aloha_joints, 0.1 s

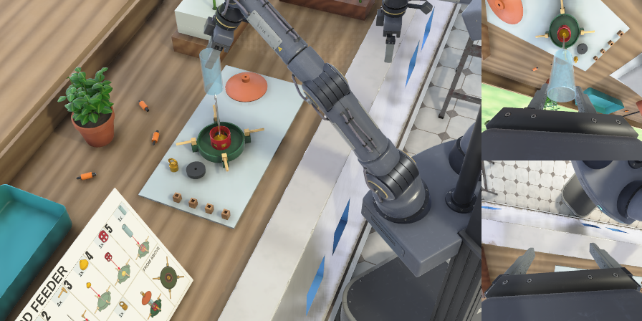R joints -42 21 0 80 -15 93 -7, 379 -20 1248, 0 0 -100, -77 64 0, 110. L joints 11 24 11 33 -46 100 38, 509 492 1360, 21 37 -91, -87 50 0, 53. Torso joints 581. Base. Camera -742 1033 2536, 58 -28 -77, -50 -87 -6
[0.199, 0.424, 0.195, 0.584, -0.800, 1.742, 0.667, 0.48, -0.731, 0.364, 0.002, 1.397, -0.259, 1.619, -0.120, 1.00, 0.581, 0.000, 0.000, 0.000]

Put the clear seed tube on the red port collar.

[0.221, 0.397, 0.195, 0.667, -0.782, 1.693, 0.695, 0.45, -0.731, 0.364, 0.002, 1.398, -0.260, 1.618, -0.120, 1.00, 0.582, 0.000, 0.000, 0.000]
